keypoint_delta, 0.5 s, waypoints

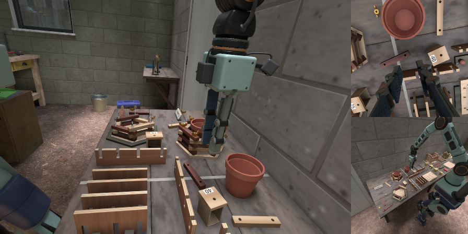R 96 188 338, -1 100 0, 23 0 -97, 30. Base. Camera 334, 3 38 92, 100 -8 0

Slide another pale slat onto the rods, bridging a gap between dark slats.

R586522425511501501494501499 B500500500
